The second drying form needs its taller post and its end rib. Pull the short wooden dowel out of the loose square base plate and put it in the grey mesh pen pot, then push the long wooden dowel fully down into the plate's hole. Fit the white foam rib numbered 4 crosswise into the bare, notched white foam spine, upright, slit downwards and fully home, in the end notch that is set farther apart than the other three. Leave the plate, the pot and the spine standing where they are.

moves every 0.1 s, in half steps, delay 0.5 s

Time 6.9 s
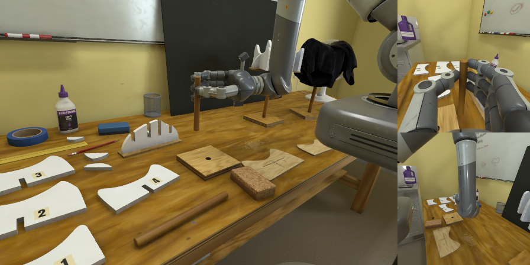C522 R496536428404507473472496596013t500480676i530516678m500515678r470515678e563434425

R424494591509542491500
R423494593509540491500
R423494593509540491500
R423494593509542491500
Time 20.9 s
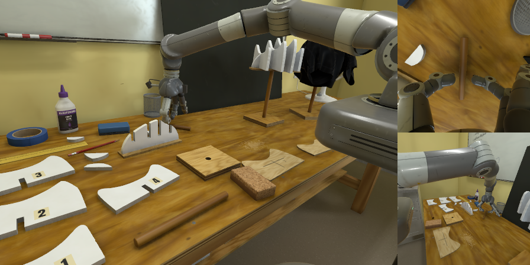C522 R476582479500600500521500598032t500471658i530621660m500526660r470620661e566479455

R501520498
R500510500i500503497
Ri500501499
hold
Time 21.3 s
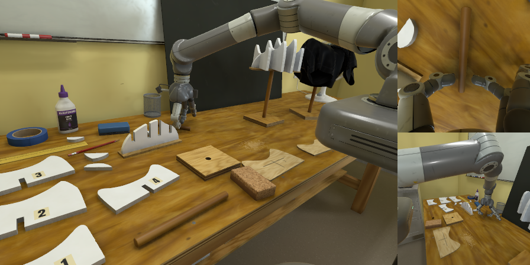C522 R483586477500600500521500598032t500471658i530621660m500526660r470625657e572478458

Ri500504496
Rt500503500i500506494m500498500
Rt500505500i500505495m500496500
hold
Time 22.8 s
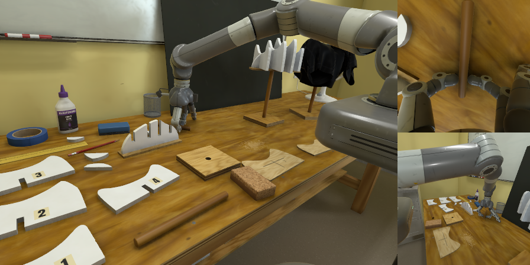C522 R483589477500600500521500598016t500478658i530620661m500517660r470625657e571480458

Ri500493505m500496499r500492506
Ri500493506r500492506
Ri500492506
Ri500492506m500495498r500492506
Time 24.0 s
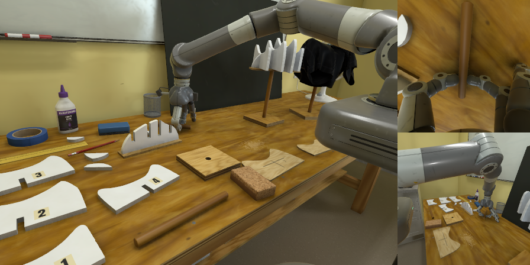C522 R483588477500600501521499598014t500479657i530611668m500515660r470611668e571478458

hold
R499474502
R500448500500498500500
R498436499500494500500
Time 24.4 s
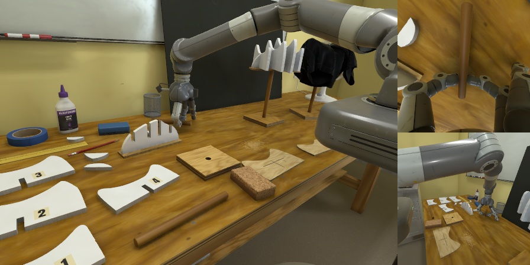C522 R483584477500600500521500598014t500479657i530609670m500515660r470609670e572477457

R494438499498488499500
R488438498497474496500
R482434495498460492500
R477438497499454486500
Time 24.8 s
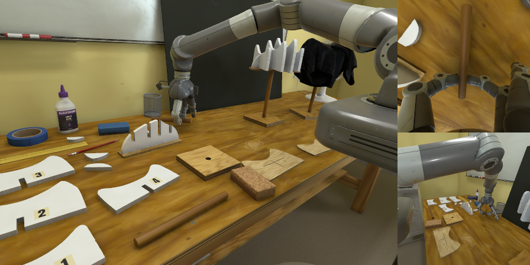C522 R483578477500600500520500598014t500479657i530608670m500515660r470608670e573473457

R473446499501452482500
R474454502501452478500
R475456505501452473500
R472458505503454472500
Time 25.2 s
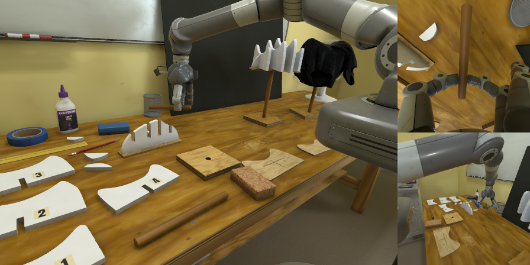C522 R481566477501600499506500600014t500479657i530608670m500515660r470608670e573469456

R471462507508454472500
R472466510511454472500
R472468510512454473500
R471470512515454476500
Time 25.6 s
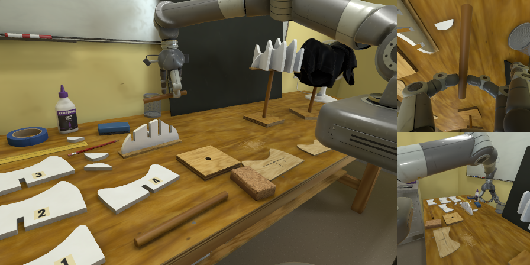C522 R476554477515599502470503595014t500479657i530608670m500515660r470608670e562470450

R469472515517454477500
R468476517519454478500
R465478518520454479500
R466478520522454480500
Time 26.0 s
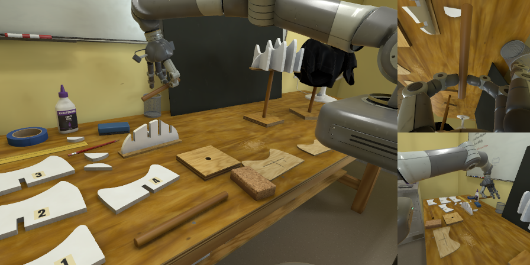C522 R470545479534593517436509576014t500479657i530608670m500515660r470608670e540477436

R467482523523454483500
R466486525525454484500
R465486527525454486500
R464490528526452489500e528482529
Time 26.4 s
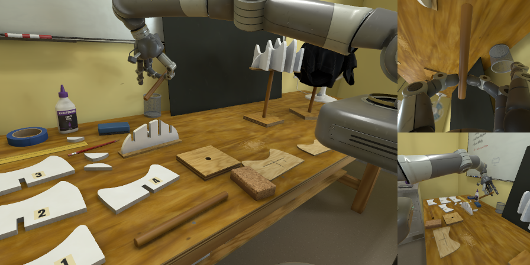C522 R463539484538583541415514551014t500479657i530608670m500515660r470608670e531480427

R465492531527452492500e534480534
R464496533528452495500e536482535
R461496534528452495500
R460498536527452496500
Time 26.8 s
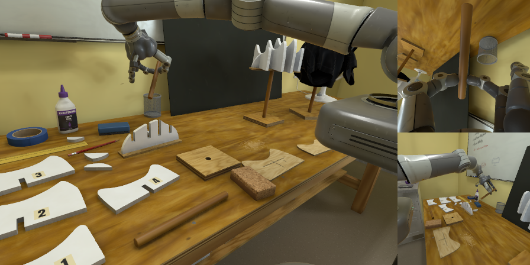C522 R456535489532571563405519526014t500479657i530608670m500515660r470608670e531479426

R461502538527452501500
R460504540528450503500
R459506542528450503500
R458508544527450505500e543504539
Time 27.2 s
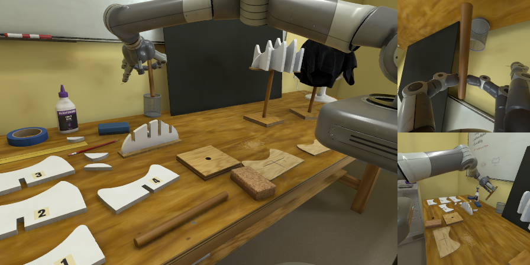C522 R448533496511555583403524497014t500479657i530608670m500515660r470608670e536476432

R458510544526452507500e538516539
R465510540523458508500
R472508531518464505500
R485506515510478503500
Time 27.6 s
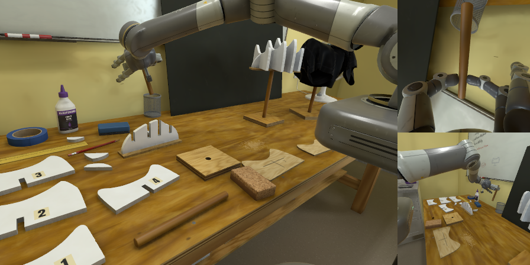C522 R438532505480537591409528469014t500479657i530608670m500515660r470608670e544473438

R497504505
hold
hold
R512522502
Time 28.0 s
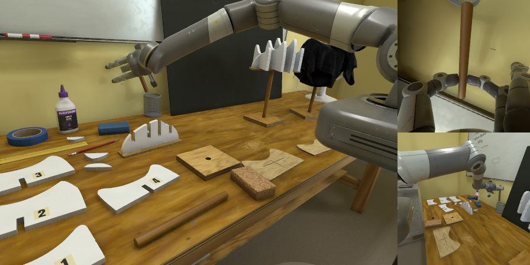C522 R429533514452519586421533448014t500479657i530608670m500515660r470608670e550476445

R525544504500498500500
R528558503e512524516
R525558504e509534516
R521562502e506540514
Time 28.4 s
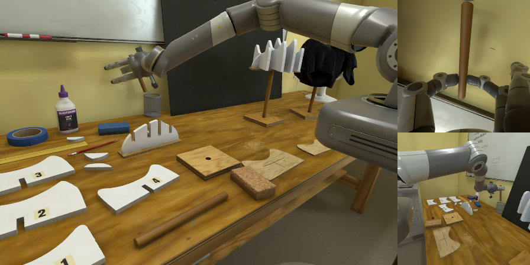C522 R428534515446516583424534444014t500479657i530608670m500515660r470608670e552477446

R520562501
R517554502
R514544503
R512534502
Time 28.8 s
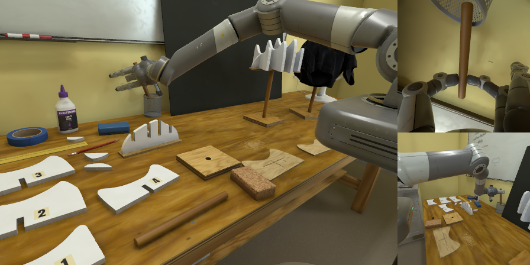C522 R433545516446516582425534444014t500479657i530608670m500515660r470608670e554482449

R511526501
R506512501
hold
hold
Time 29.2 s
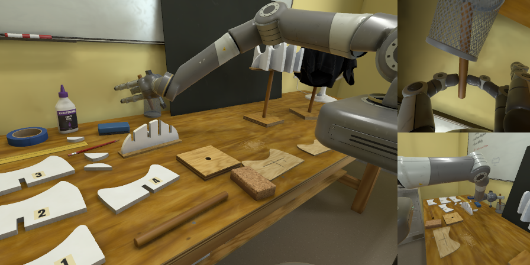C522 R436556516446516582425534444014t500479657i530608670m500515660r470608670e555487451

Rm500497499
Rt500501500m500499500
Rt500499500m500501500
Rt500498500m500502500
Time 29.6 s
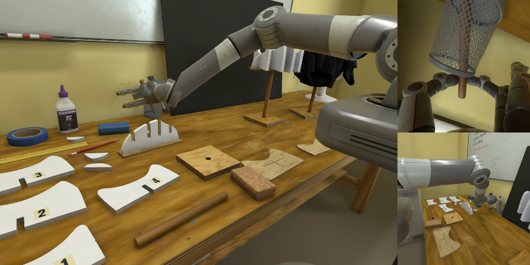C522 R438560516446516582425534444014t500479657i530608670m500515660r470608670e555490451

Rt500496500m500503500
R500500500t500495500m500504500
Rt500489500i500508494m500513500r500508494
Rt500491500i500511492m500512500r500511492
Ri500511492r500511492
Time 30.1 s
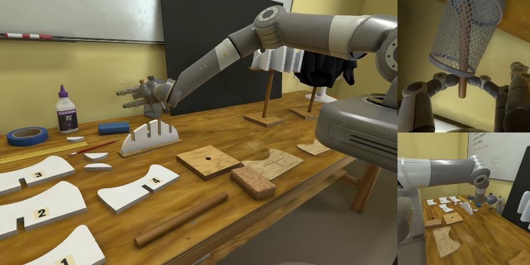C522 R438560516446516582425534444016t500478658i530608670m500517660r470608670e555490451

Ri500509492m500504500r500509492
Ri500506494r500506495
Ri500505496m500501500r500505496
Ri500503497
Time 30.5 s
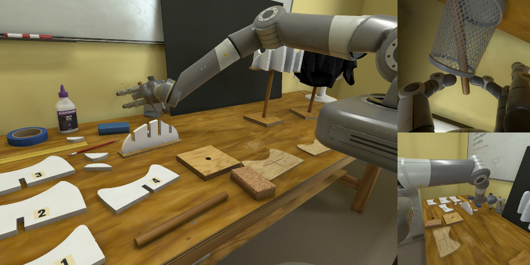C522 R438560516446516582425534444030t500471658i530611668m500525660r470612668e555490451

hold
Ri500505496
R502498496t500501500m500499499
R506490480t500503500i500505496m500496499r500498501e509492505
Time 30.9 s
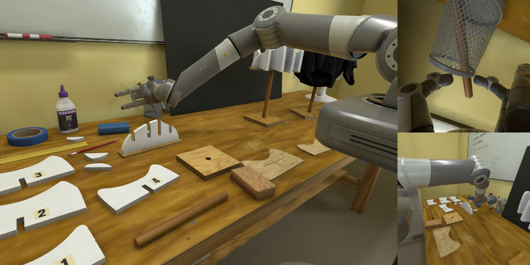C522 R438560516446516582425534444041t500466657i530619662m500531660r470622660e555490451

R512476461t500501500i500504496m500499500r500500499e517478507
R515464451t500503500i500502498m500497500r500499501e516466504
R513458446t500500501i500502498m500501501r500502498e513460500
R511448438499498502500e514454499
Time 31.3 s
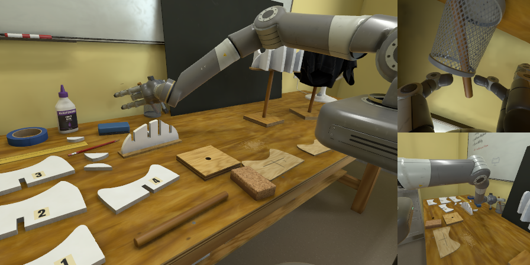C522 R438560516446516582425534444042t500466657i530620662m500531660r470624657e555490451

R513444425497494501500m500501500r500501499e522446498
R511454408493482501500e531444501
R508470396489470503500e543444505
R508482384486460506500e549450506
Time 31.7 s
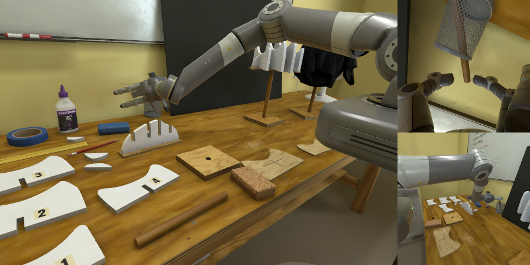C522 R441553506445516582425534443037t500469658i530624658m500529660r470624658e558483452

R508492379484454505500e553458508
R509496378484454500500e553464508
R512500377483454498500e549468506
R517504375483454493500e545468501
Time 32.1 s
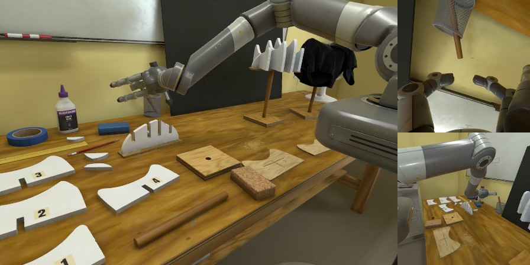C522 R443544489437519576431531435038t500468658i530624657m500529660r470625656e563474452

R521508377484454491500e541470499
R524510379485456490500e535474498
R526514380485458485500e529480497
R529520382487460482500e519480494
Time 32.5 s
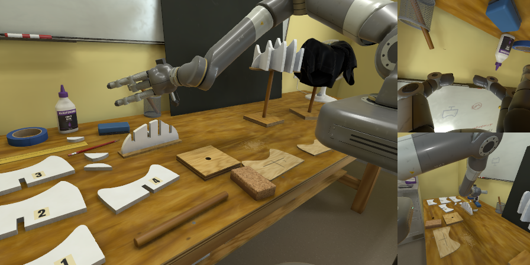C522 R444542462417525549455520413038t500468658i530625657m500529660r470625656e574464454

R533524384488462480500e509480491
R536528386491462479500e498478487
R539534385493464476500e487476482
R543536387495466472500
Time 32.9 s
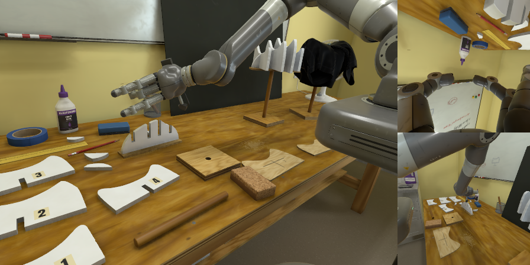C522 R449544435408535517486512402038t500468658i530625657m500529660r470625656e582458454

R544536388496466470500
R547538391499468468500
R551540393503470465500
R552538399507472465500
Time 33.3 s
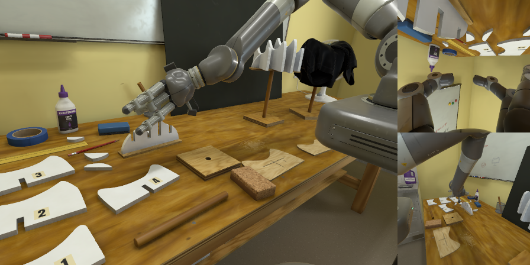C522 R457551406415551487518503402038t500468658i530625657m500529660r470625656e583452450

R553536406510474465500
R550532420512476465500
R543528432515480467500
R540524442516484470500
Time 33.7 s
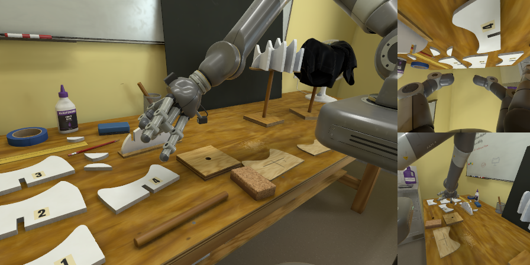C522 R467559384431566470538497407038t500468658i530625657m500529660r470625656e576445443

R538520450517486473500
R536520458520488475500e466474395
R532520461522490476500
R531520467523490478500
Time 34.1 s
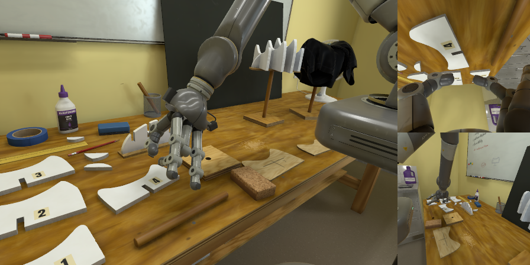C522 R480568363458584465554492416038t500468658i530625657m500529660r470625656e560431417

R529520472525492479500e477496413
R528520477525492479500e476504421
R527520478527494480500e477506424
R525518479526494482500e479510425
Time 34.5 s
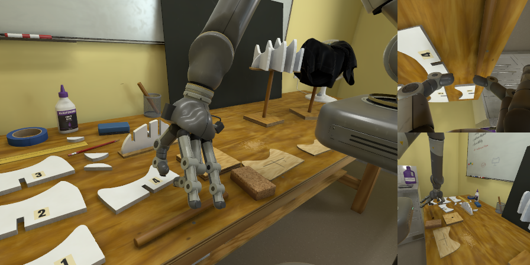C522 R487572355476593473560492420038t500468658i530625657m500529660r470625656e554426401

R519514485521494486500e484510441
R508506493
hold
hold
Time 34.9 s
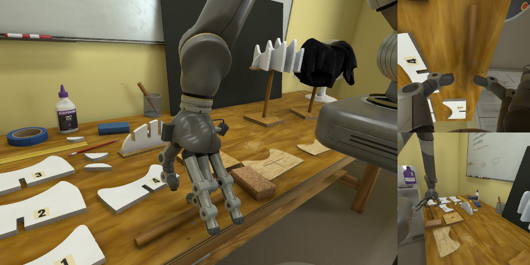C522 R494577349492599488564496423038t500468658i530625657m500529660r470625656e548425382

hold
R500520500t500502499m500498499r500500501
R500540500t500505498i500496503m500493498r500496504
R498544499t500502499i500499500m500498499r500499501
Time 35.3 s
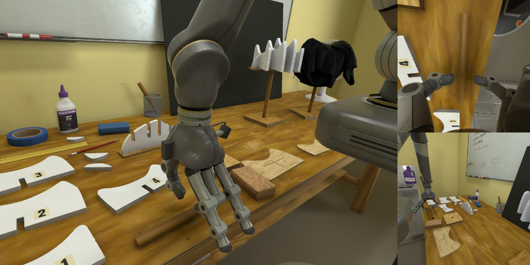C522 R498579347500600500566500425038t500468658i530625657m500529660r470625656e545427371

R499534497t500506498i500496504m500493498r500497503
R502524501t500501500i500502498m500499500r500502498
R502516501t500503499i500496503m500494498r500499500
R500508500t500499501i500502498m500503502r500503497
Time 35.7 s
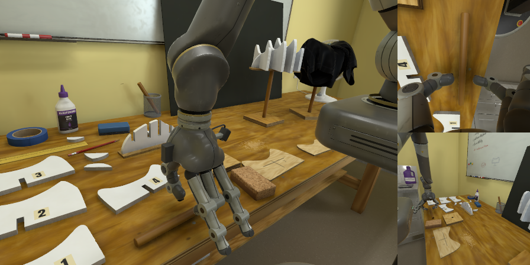C522 R498582347500600500566500425037t500469658i530625657m500529659r470626656e544428371

Rt500498501
Rt500497502i500509492
Ri500505496m500503502
Rt500503502m500498502
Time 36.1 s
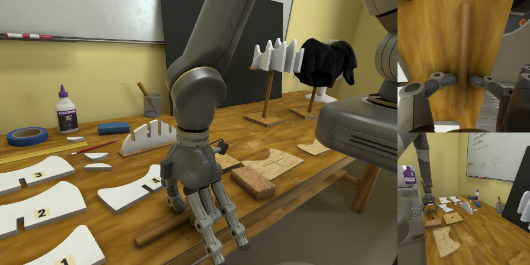C522 R497589347500600500566500425027t500473657i530622659m500523658r470622659e538433369

Rt500505501m500497501
Rm500496501
Rt500504500m500495500
Rt500503500
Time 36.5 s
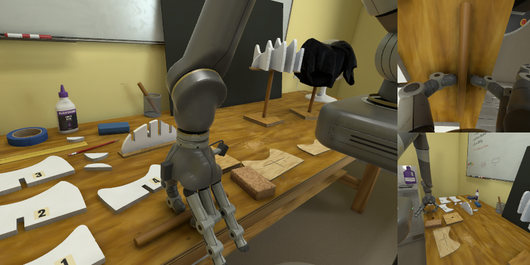C522 R497590347500600500566500425029t500472657i530623658m500524659r470624657e538433369

Rm500496500
Rt500503501m500496501
Rt500503501m500496501
Rt500504501m500501501
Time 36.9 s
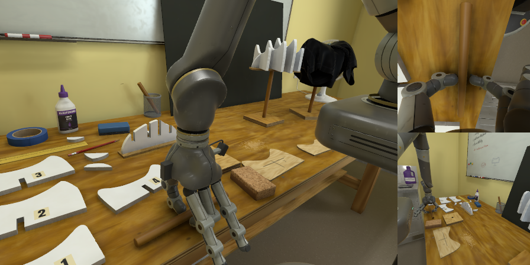C522 R497590347500600500566500425021t500477657i530625657m500521659r470624657e538433369

Rt500500499i500499501m500498499r500499501
Rt500501498i500495504m500496497r500493506
Ri500493506
Rt500502499i500493506m500495498r500492506
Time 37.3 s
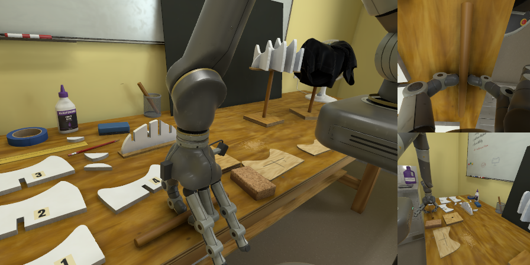C522 R497589347500600500566500425015t500479658i530625657m500517660r470624657e538433369

Rt500502500i500492506m500496499r500492506
Ri500492506r500492506
Ri500493505r500492505
Ri500493505r500492505
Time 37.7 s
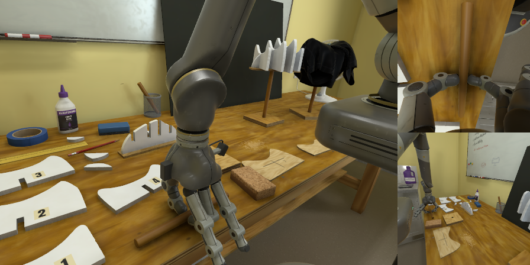C522 R497590347500600500566500425014t500479657i530620661m500517659r470620661e538433369

Rr500492505
R502496501r500492504
R502488501
R500482500
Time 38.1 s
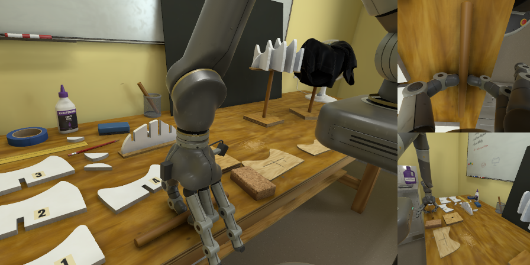C522 R497590347500600500566500425014t500479657i530612667m500516659r470611668e538433369

R501480498
R501480498
R500482500
R499490502
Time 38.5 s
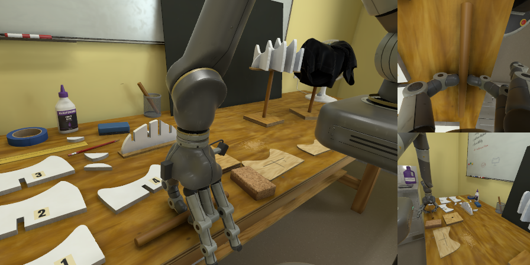C522 R497589347500600500566500425014t500479657i530607671m500516659r470602673e538433369

hold
R500500500
hold
R502494501
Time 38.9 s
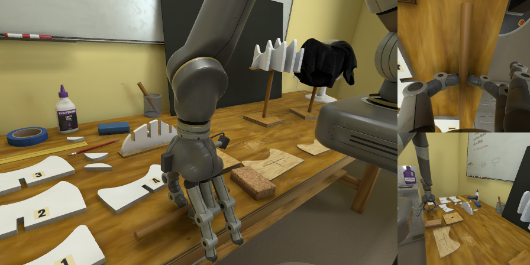C522 R497585346500600500566500425014t500479657i530607671m500516659r470600673e541430370

R500472500
R500448500
R501434503
R502434508504500497500
R505440521509498491500
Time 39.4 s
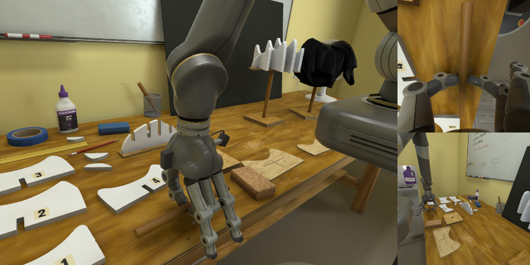C522 R497584347500600500566500425014t500479657i530607671m500516659r470600673e541430370

R507450533514496487500
R512462554521494482500
R517470570527492478500
R516476577531490476500e488506480
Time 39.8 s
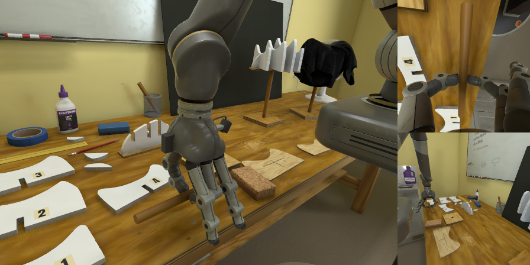C522 R498572347500600500566500425014t500479657i530607671m500516659r470600673e550422373

R516478579532490474500
R517478577533492472500
R518478580535492473500
R518478580534490475500
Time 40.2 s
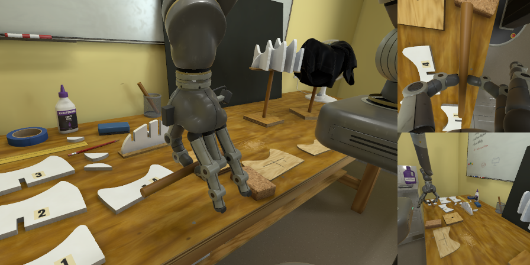C522 R500563355508599510569502427014t500479657i530607671m500516659r470600673e554420373

R519480578534490475500
R520480581534490475500
R518480580534490475500
R518480580535490473500
